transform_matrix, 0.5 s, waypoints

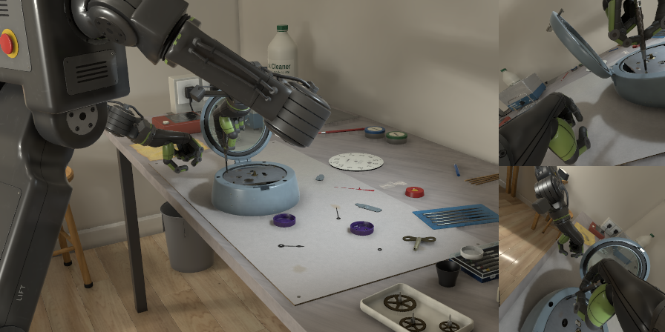R 413 -78 117, 4 7 -100, 51 86 8, 0, tips 17 35 106, 19 53 108, 6 45 62, -10 43 56, -22 42 50. L 450 78 26, 22 -29 -93, -91 29 -31, 3, tips 17 -34 107, 18 -60 107, 6 -43 74, -10 -40 66, -21 -39 59. Base. Camera -620 -997 554, 73 60 -33, 62 -78 -4
right matrix: -0.862 0.506 0.040 0.413 0.508 0.859 0.067 -0.078 -0.001 0.078 -0.997 0.117; gripper: 0.000; thumb: 0.017 0.035 0.106; index: 0.019 0.053 0.108; middle: 0.006 0.045 0.062; ring: -0.010 0.043 0.056; little: -0.022 0.042 0.050
left matrix: -0.360 -0.906 0.223 0.450 -0.911 0.290 -0.292 0.078 0.200 -0.308 -0.930 0.026; gripper: 0.003; thumb: 0.017 -0.034 0.107; index: 0.018 -0.060 0.107; middle: 0.006 -0.043 0.074; ring: -0.010 -0.040 0.066; little: -0.021 -0.039 0.059
base: 0.000 0.000 0.000

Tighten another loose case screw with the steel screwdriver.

right matrix: -0.098 0.992 0.077 0.413 0.995 0.098 -0.002 -0.081 -0.010 0.076 -0.997 0.115; thumb: 0.019 0.047 0.100; index: 0.021 0.041 0.100; little: -0.021 0.042 0.050
left matrix: -0.359 -0.906 0.223 0.450 -0.911 0.290 -0.292 0.078 0.200 -0.308 -0.930 0.026; middle: 0.006 -0.043 0.073
